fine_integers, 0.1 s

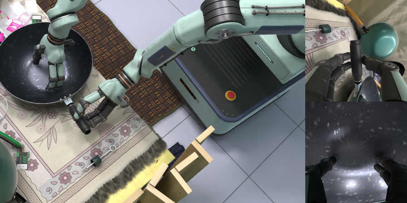R 804 -295 29, 38 6 -92, 3 100 8, 111, tips 0 -69 176, 15 64 178, -15 65 178. L 791 -39 111, 91 9 -41, 41 -26 87, 24, tips 0 24 176, 15 -22 178, -15 -23 177. Camera 1000 366 1263, -35 -26 -90, -81 57 15
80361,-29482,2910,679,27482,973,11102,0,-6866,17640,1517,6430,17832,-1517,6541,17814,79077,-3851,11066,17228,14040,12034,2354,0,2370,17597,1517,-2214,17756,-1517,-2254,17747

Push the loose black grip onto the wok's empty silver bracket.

80198,-28652,1097,752,27516,1110,11271,0,-6965,17750,1517,6639,17929,-1517,6540,17761,78982,-4930,10580,17299,13997,11873,885,0,-481,16285,1517,63,16865,-1517,-50,16912
